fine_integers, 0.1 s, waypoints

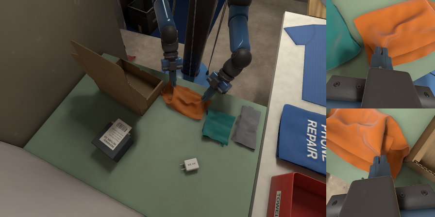R 490 78 46, 47 33 -82, 58 -82 0, 2. L 503 248 47, 48 -31 -82, -54 -84 0, 2. Base. Camera 944 262 702, -41 -23 -88, -44 90 -2
48983,7774,4649,-26974,-8554,-8564,213,50324,24807,4699,27308,-7964,8590,214,0,0,0

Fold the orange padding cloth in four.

48636,7628,4065,-27036,-8492,-8485,401,50154,24684,4122,27307,-7947,8584,0,-4,-21,0
